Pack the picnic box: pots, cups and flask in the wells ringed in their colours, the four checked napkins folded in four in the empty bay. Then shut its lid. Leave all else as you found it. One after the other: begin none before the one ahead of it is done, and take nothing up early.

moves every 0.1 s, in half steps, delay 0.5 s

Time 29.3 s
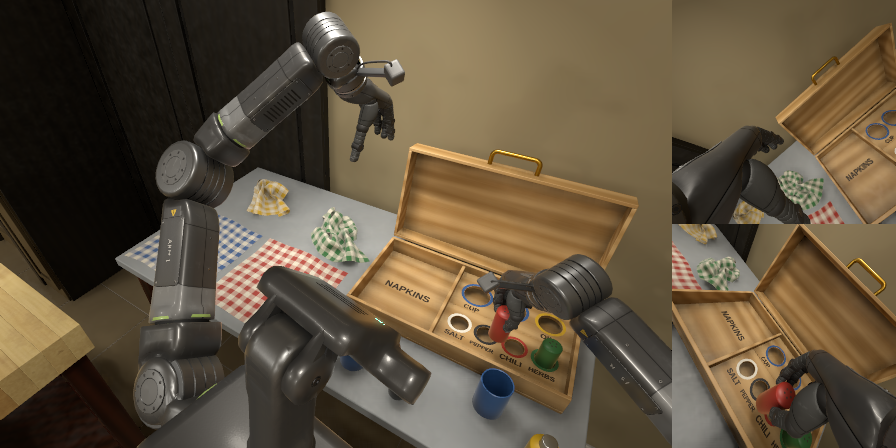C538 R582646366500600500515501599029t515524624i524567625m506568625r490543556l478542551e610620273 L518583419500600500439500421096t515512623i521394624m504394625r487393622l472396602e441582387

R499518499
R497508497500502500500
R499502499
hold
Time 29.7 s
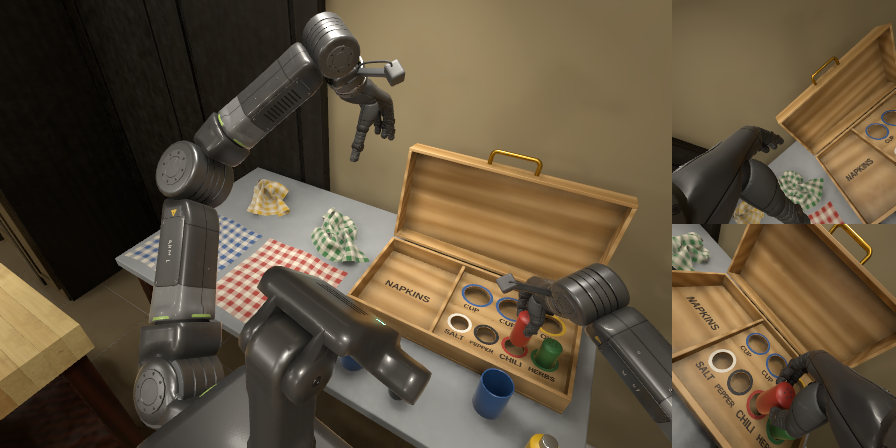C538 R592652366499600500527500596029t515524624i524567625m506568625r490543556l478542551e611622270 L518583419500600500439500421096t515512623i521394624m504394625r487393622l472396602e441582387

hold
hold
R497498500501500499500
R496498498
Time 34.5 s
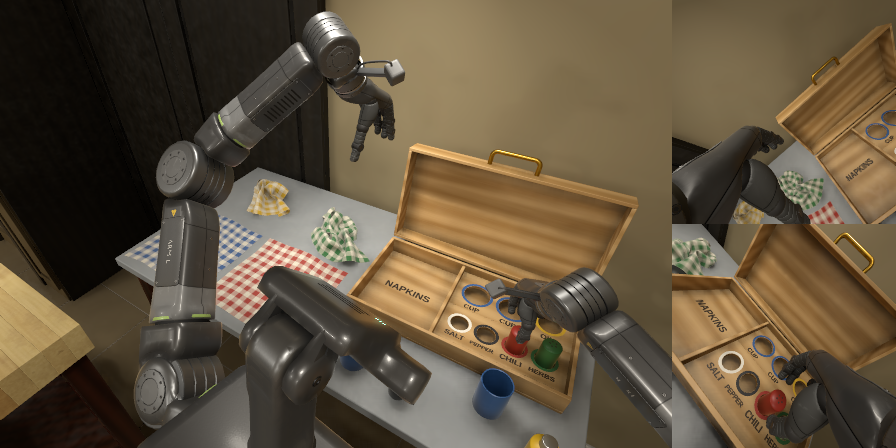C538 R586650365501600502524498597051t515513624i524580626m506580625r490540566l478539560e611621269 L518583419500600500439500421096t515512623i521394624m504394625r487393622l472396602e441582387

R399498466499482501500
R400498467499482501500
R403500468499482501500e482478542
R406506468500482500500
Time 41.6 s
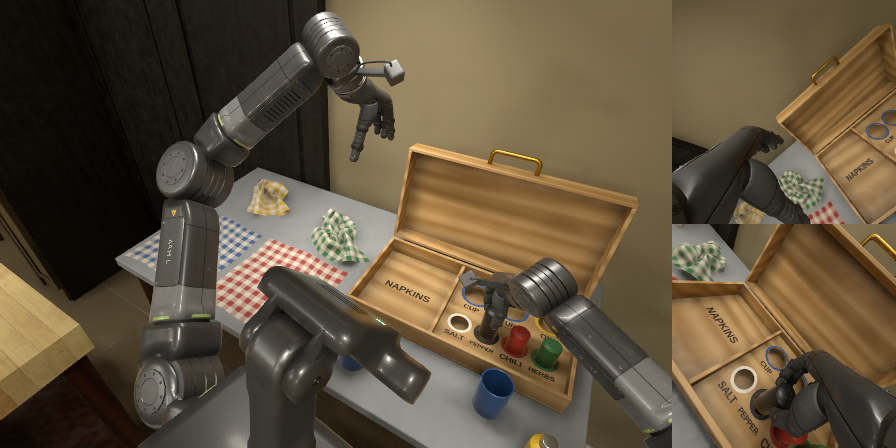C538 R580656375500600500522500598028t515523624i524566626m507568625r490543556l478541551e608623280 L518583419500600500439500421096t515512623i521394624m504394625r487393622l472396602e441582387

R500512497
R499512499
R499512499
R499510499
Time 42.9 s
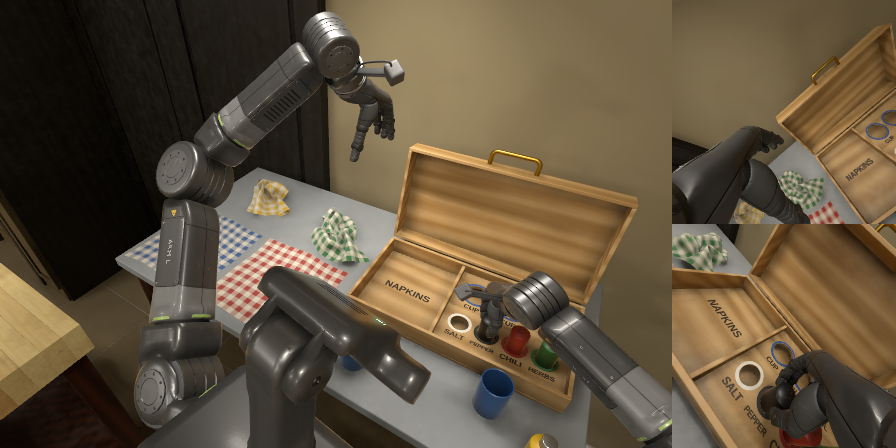C538 R579663375500600501522499598029t516523624i524566626m507568625r490543556l478541551e609626280 L518583419500600500439500421096t515512623i521394624m504394625r487393622l472396602e441582387

Rt500492500i500510500m500508500r500498504l500500502
Ri500511500m500509500r500499503l500499503
Rt499495500r500498507l501498506
Rr500500504
Rr500500504l500500503
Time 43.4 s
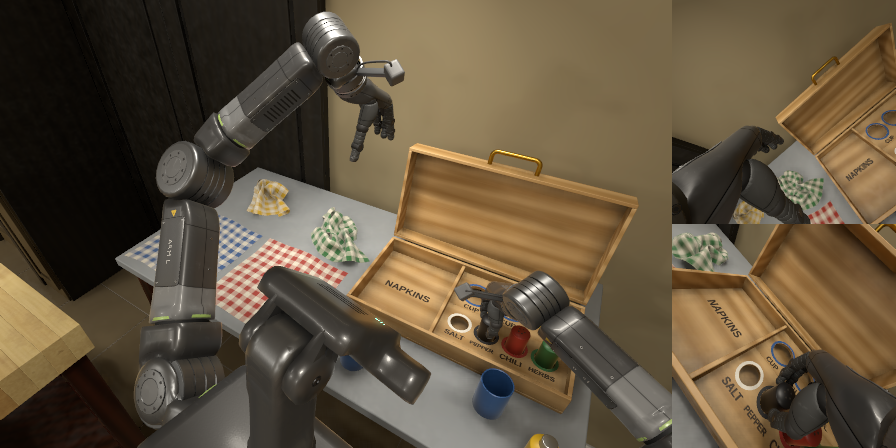C538 R579663375500600500522499598034t516521624i524569626m507570626r490543556l478541551e609626280 L518583419500600500439500421096t515512623i521394624m504394625r487393622l472396602e441582387

Rr500500502l500500502
Ri499500500r500500502l500500502
hold
Rr500499501
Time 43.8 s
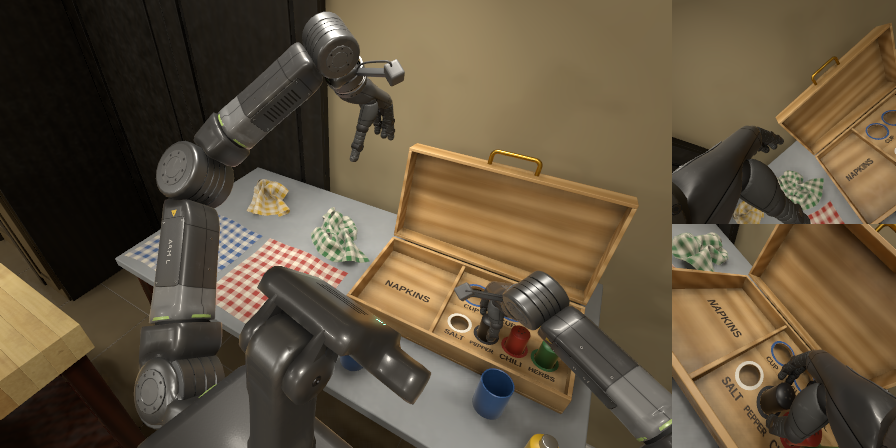C538 R579663375500600500522500598051t515514624i524580626m507579626r490541561l479540556e609626280 L518583419500600500439500421096t515512623i521394624m504394625r487393622l472396602e441582387

Rr500499501
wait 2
Rr500500501 Lr500502500
Li501500500m501500500r500520501l501508504
Li502500500r501551487l503537506
Li502500500m502500500r502562458l507561486
Lr502542447l506553460
Lr502515462l505527456
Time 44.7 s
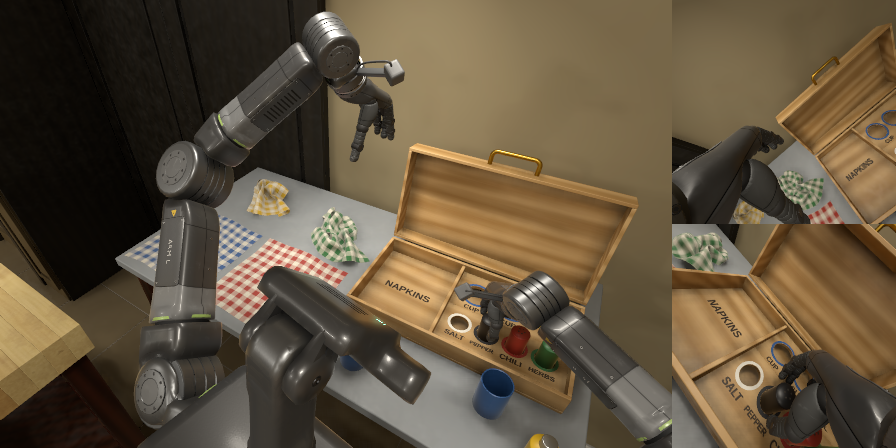C538 R579663375500600500522499598052t515513624i523580626m507580626r490541565l478540559e609626280 L518583419500600500439500421096t515512623i521394624m504394625r487393622l472396602e441582387

Ll501504474
Ll500500491
Rt500498500i500502500m500503500 Lt500498501i501506501m500503500r500500497l500499494
R499488499t500492500i500508500m500508500 L496506493500502500500t500492501i501511501m500508500l500500496
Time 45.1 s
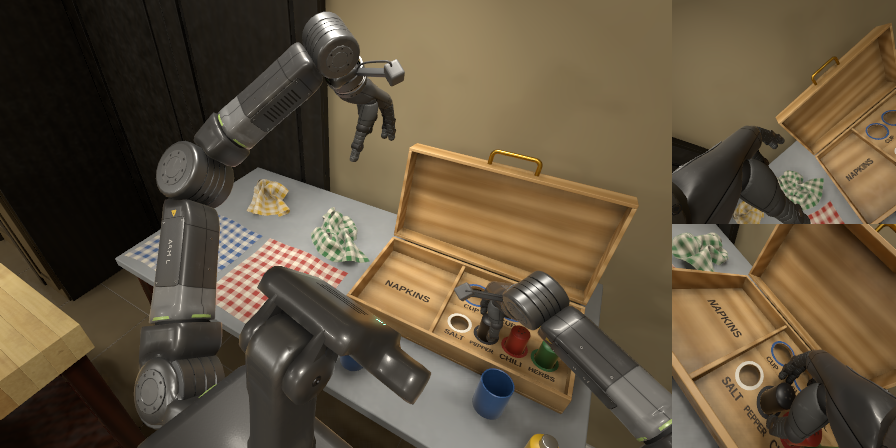C538 R579663375500600500522500598052t515513624i523580626m507580626r490541566l478540559e609626280 L518583419500600500439500421096t515512623i523395624m506394625r489455595l476448600e441582387

R499476499t500489500i500511500m500511500 L492516488t500489501i500514501m500512500
R499458499 L486530483500506500500t500488501i500512500m500512500r500500499
R499442496 L481542474500508500500t500488500i500511500m500512500
R502428484499504499500 L477556467500510500500t500488500i500510500m500512500
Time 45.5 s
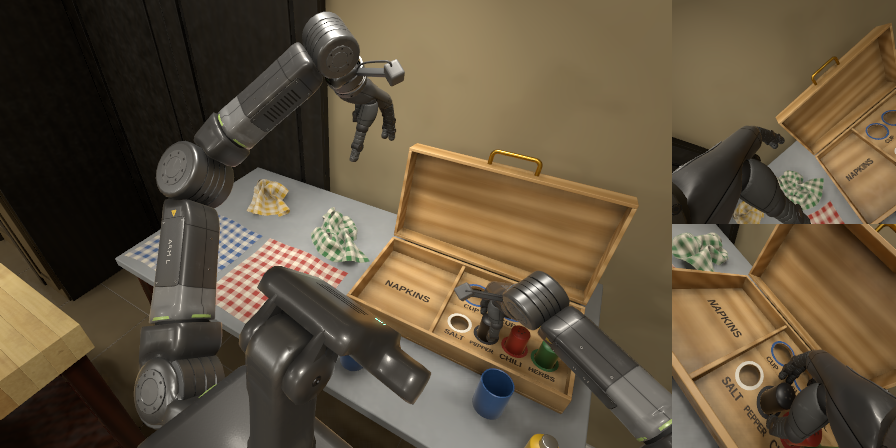C538 R579663375500600500522499598052t515513624i523580626m507580626r490541566l478540559e609626280 L518583419500600500439500421096t515512623i523395624m506394625r490460569l479461563e441582387

R505426465499506499500 L471566461500512500500t500489500i500505500m500510500
R512446437500510500500 L467576457500514500500t500495500i500503500m500505500e436544514
R518474411501512501500 L467578454500516500500t500501500m501500500e437544510
R521488397500514500500 L469580452500516500500t500495500i500504500m500503500r500500499l500500499e443546507
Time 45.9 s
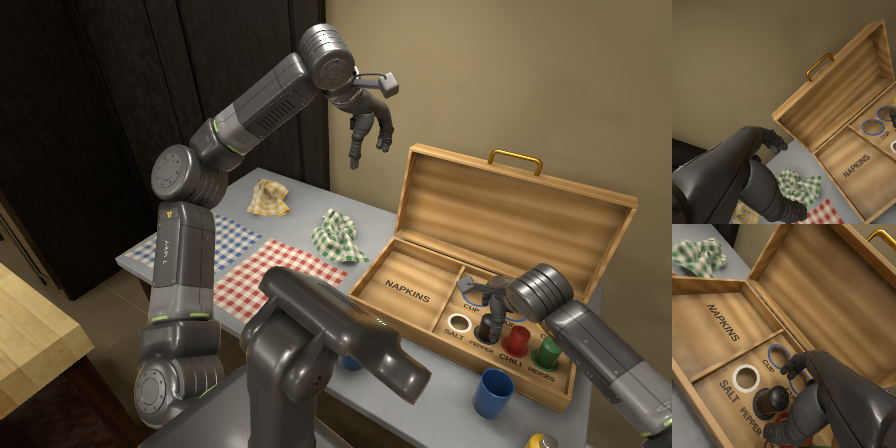C538 R579658375500600500522499598073t515503624i523591626m507591626r490541566l478540559e608624280 L516588416500600500436500423075t515500625i524411626m506407625r490460566l479461560e438584388

R521494395499514501500 L469582452500514500500t500499500i500501500m500501500r500499500l500499500e446548504
R520494402499514501500 L469580455497514500500t500495500i500502500m500503500e446548501
R518494406499514501500 L467582457497516500500t500501500i500499500m500499500l500500501e445548497
R515492417500512500500 L467582457500514500500i500499500m500499500
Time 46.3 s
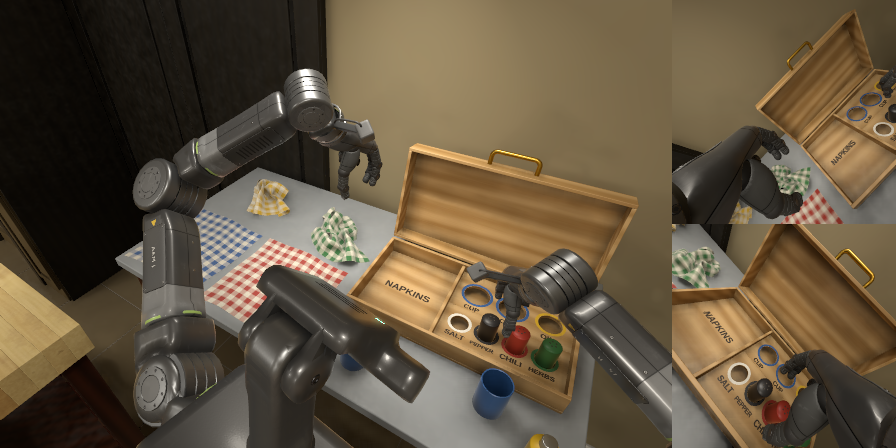C538 R581645365501600500527500596074t515502624i523591626m507591626r490541566l478540559e609618275 L510603409500600501430501429055t515489625i524418626m506418625r490460566l479461560e426592392

R512494434499510499500 L469582458500514500500m500499500
R508496454497508500500 L473586462499512501500r500501500
R505498470 L478590471499510501500
R502498484 L485588481500506500500
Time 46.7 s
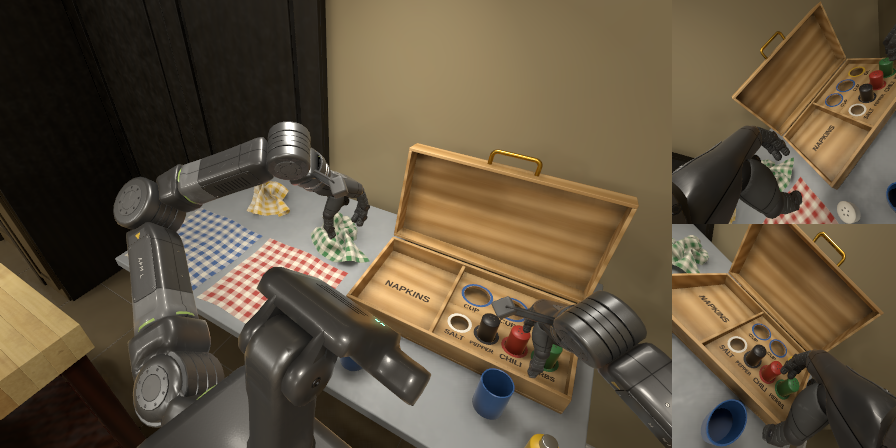C538 R586644344500600501537499593074t515502624i523591626m507591626r490541566l478540559e612619256 L504620399500600500422500437051t515486625i524421626m506420625r490459566l479460560e414602393

R500498494500500500500 L490580487500504500500
L495566491
L497554497
L499540499
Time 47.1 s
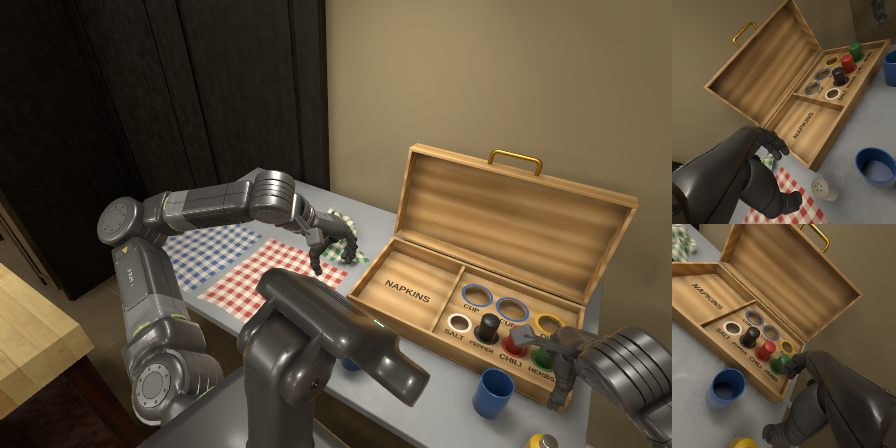C538 R588643332500600500543500590074t515502624i523591626m507591626r490541566l478540559e611620243 L498639391500600500417500445053t515487625i524420626m506419625r490460566l478461560e403612391

L499530499
L499526499e496504498
L499524499e493504498
L500522497e494504500
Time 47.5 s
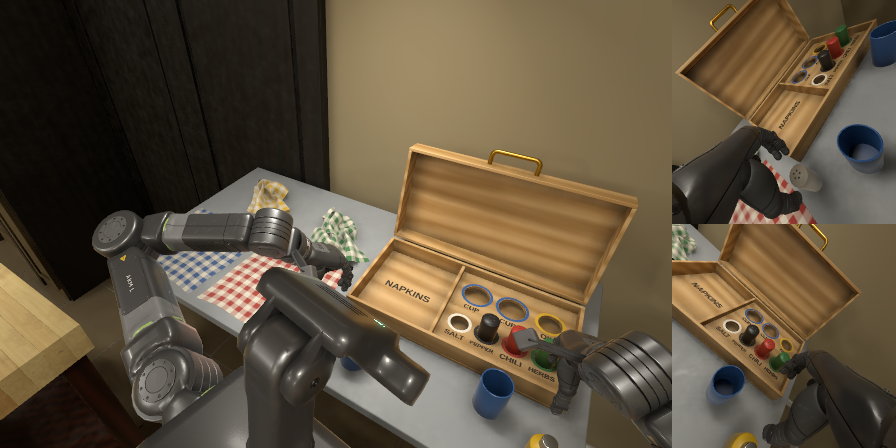C538 R588643331500600500543500590074t515502624i523591626m507591626r490541566l478540559e611620241 L496655389500600500415500447053t515487625i524420626m506419625r490460566l478461560e399620390

L500518497
L500510500
L499502499
hold
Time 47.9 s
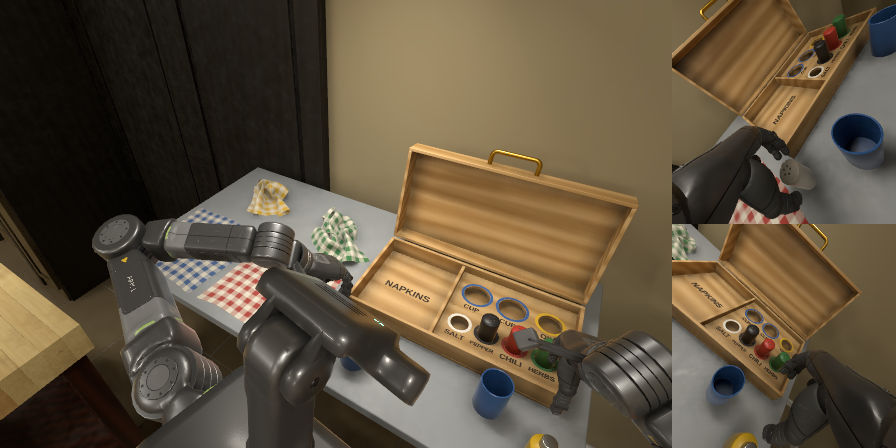C538 R588643331500600500543500590074t515502624i523591626m507591626r490541566l478540559e611620241 L496662389500600500415500447053t515487625i524420626m506419625r490460566l478461560e398622390

hold
hold
hold
hold
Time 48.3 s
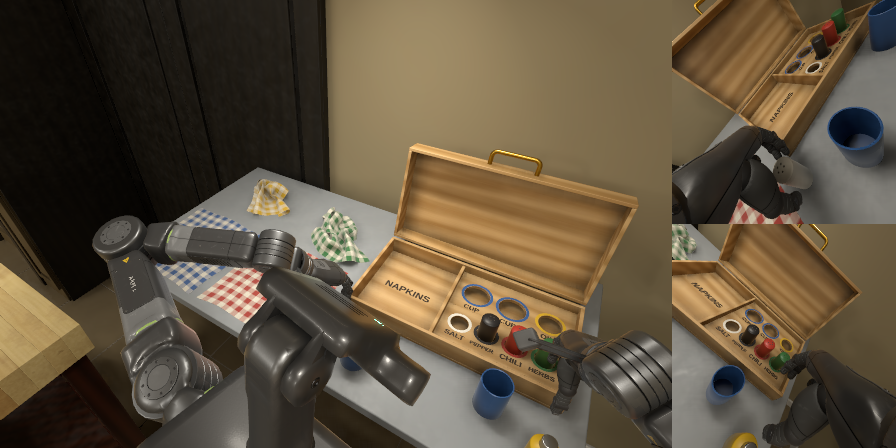C538 R588643331500600500543500590074t515502624i523591626m507591626r490541566l478540559e611620241 L496666389500600500415500447053t515487625i524420626m506419625r490460566l478461560e397623390

L499496499
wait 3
Lt500495500i500505500m500505500
hold
Lt500495500i500505500m500505500
Lt500496500i500506500m500505500
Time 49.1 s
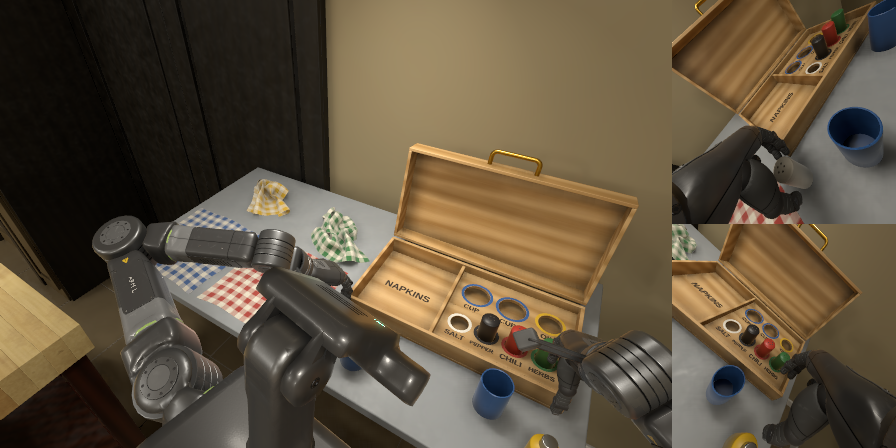C538 R588643331500600500543500590074t515502624i523591626m507591626r490541566l478540559e611620241 L496665389500600500415500447053t515487625i524420626m506419625r490460566l478461560e397623390

Lt500496500i500506500m500505500
Lt500496500i500506500m500505500
Lt500496500i500506500m500505500
Lt500495500i500506500m500505500
Lt499500500i500501500m500505500
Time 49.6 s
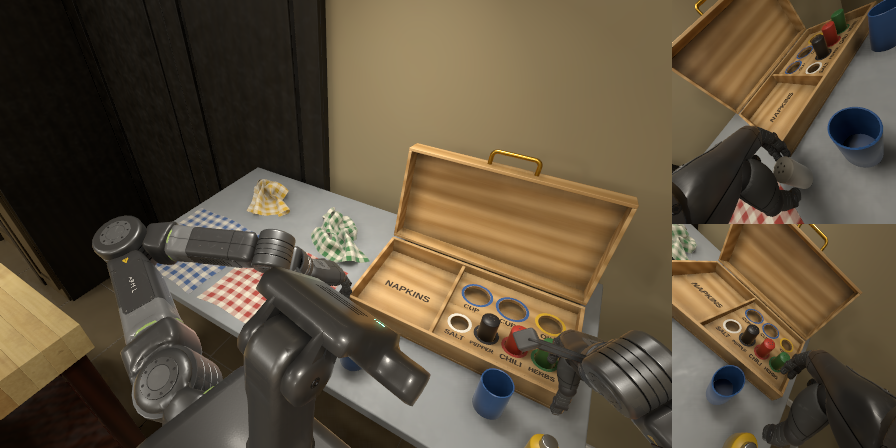C538 R588643331500600500543500590074t515502624i523591626m507591626r490541566l478540559e611620241 L496665389500600500415500447043t515483625i524425626m506424625r490460566l478461560e397623390

Lm500505500
Lt500497499i499504499m500501500
Lt501488498i499507499m500502499r500499499l501500498
Lt501482496i499509498m500505497r500500497l501500497
